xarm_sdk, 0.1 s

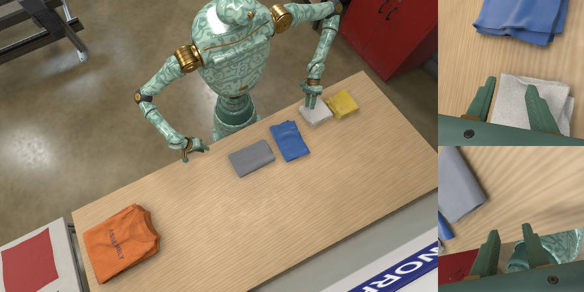R 343 -343 894, 20 55 -81, -27 -77 -58, 30. L 381 302 905, 61 -36 -71, -77 -2 -64, 40. Base. Camera 860 -366 2189, -36 7 -93, 42 90 -9
right.set_servo_cartesian([343.0, -342.9, 894.3, -144.5, -0.2, -19.7])
right.set_gripper_position(234)
left.set_servo_cartesian([381.3, 302.4, 904.6, -137.9, -16.8, -102.9])
left.set_gripper_position(310)
base.move(0.0, 0.0, 0.0)

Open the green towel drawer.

right.set_servo_cartesian([342.9, -343.4, 877.2, -144.3, -0.3, -19.8])
left.set_servo_cartesian([381.5, 302.4, 887.1, -137.7, -16.7, -103.0])
base.move(0.0, -0.3, 0.0)
